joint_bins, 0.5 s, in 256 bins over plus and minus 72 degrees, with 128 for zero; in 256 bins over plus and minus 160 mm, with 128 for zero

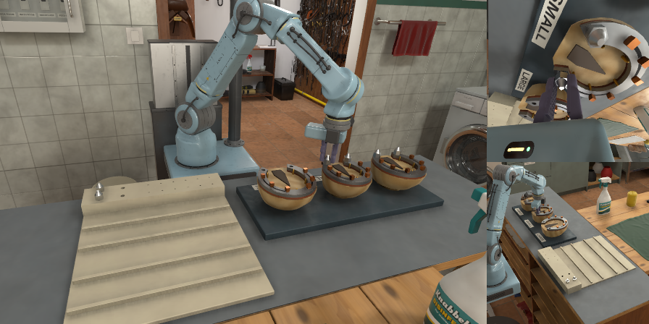R joints -41 29 -8 97 -13 64 57, 481 296 119, 0 0 -100, 69 73 0, 17. Torso joints 437. Base. Camera 1159 -196 486, -85 30 -44, 31 95 3

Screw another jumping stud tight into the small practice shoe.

110 130 100 129 144 130 218 0 128 128 128 128
